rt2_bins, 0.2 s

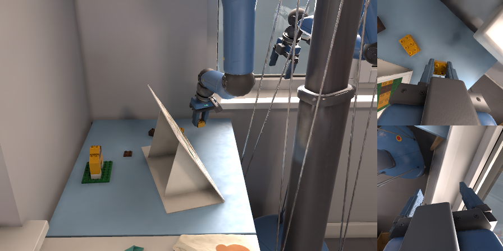R 260 -173 993, 24 6 -97, 97 -7 23, 94. L 380 144 790, 28 0 -96, -7 -100 -2, 31. Base. Camera -887 974 1570, 75 -46 -47, -53 -85 -1

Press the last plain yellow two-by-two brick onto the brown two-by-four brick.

0 128 128 128 128 128 128 0 135 145 142 136 135 128 255 128 128 128
